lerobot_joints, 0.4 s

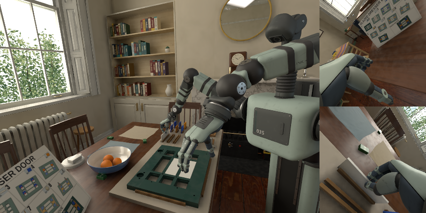R joints 144 40 -68 103 -30 10 -11, 276 -661 71, -1 0 -100, 64 -76 -1, 0, tips 13 34 104, 20 45 105, 5 45 105, -8 34 53. L joints 157 0 30 95 29 -25 3, 554 70 303, 0 0 -100, -100 0 0, 81, tips 13 10 103, 18 -89 104, 3 -89 105, -11 -90 102. Torso joints 643. Base. Camera 802 386 539, -42 -88 -23, -90 44 -6
{"right_j1.pos": 143.7, "right_j2.pos": 39.9, "right_j3.pos": -68.2, "right_j4.pos": 102.9, "right_j5.pos": -29.8, "right_j6.pos": 9.7, "right_j7.pos": -10.6, "right_grip.pos": 0, "right_thumb_x.pos": 12.6, "right_thumb_y.pos": 33.9, "right_thumb_z.pos": 103.6, "right_index_x.pos": 19.7, "right_index_y.pos": 44.7, "right_index_z.pos": 105.1, "right_middle_x.pos": 5.1, "right_middle_y.pos": 44.9, "right_middle_z.pos": 104.6, "right_ring_x.pos": -8.3, "right_ring_y.pos": 33.5, "right_ring_z.pos": 52.8, "left_j1.pos": 156.9, "left_j2.pos": 0.2, "left_j3.pos": 30.2, "left_j4.pos": 95.2, "left_j5.pos": 29.0, "left_j6.pos": -25.4, "left_j7.pos": 2.7, "left_grip.pos": 100, "left_thumb_x.pos": 12.6, "left_thumb_y.pos": 10.3, "left_thumb_z.pos": 103.3, "left_index_x.pos": 17.8, "left_index_y.pos": -89.0, "left_index_z.pos": 104.3, "left_middle_x.pos": 3.4, "left_middle_y.pos": -89.5, "left_middle_z.pos": 105.3, "left_ring_x.pos": -10.6, "left_ring_y.pos": -90.1, "left_ring_z.pos": 102.1, "t1.pos": 642.8, "forward.pos": 0.0, "left.pos": 0.0, "turn_left.pos": 0.0}

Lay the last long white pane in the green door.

{"right_j1.pos": 144.6, "right_j2.pos": 29.6, "right_j3.pos": -67.1, "right_j4.pos": 106.5, "right_j5.pos": -27.3, "right_j6.pos": 0.7, "right_j7.pos": -4.3, "right_grip.pos": 0, "right_thumb_x.pos": 19.5, "right_thumb_y.pos": 73.4, "right_thumb_z.pos": 74.9, "right_index_x.pos": 13.7, "right_index_y.pos": 22.7, "right_index_z.pos": 92.1, "right_middle_x.pos": 3.0, "right_middle_y.pos": 23.7, "right_middle_z.pos": 90.6, "right_ring_x.pos": -8.3, "right_ring_y.pos": 33.6, "right_ring_z.pos": 51.3, "left_j1.pos": 156.7, "left_j2.pos": 0.3, "left_j3.pos": 30.1, "left_j4.pos": 95.1, "left_j5.pos": 28.9, "left_j6.pos": -25.3, "left_j7.pos": 2.7, "left_grip.pos": 100, "left_thumb_x.pos": 12.6, "left_thumb_y.pos": 10.3, "left_thumb_z.pos": 103.3, "left_index_x.pos": 17.8, "left_index_y.pos": -89.0, "left_index_z.pos": 104.3, "left_middle_x.pos": 3.4, "left_middle_y.pos": -89.5, "left_middle_z.pos": 105.3, "left_ring_x.pos": -10.6, "left_ring_y.pos": -90.1, "left_ring_z.pos": 102.1, "t1.pos": 642.9, "forward.pos": -0.1, "left.pos": 0.0, "turn_left.pos": 0.0}
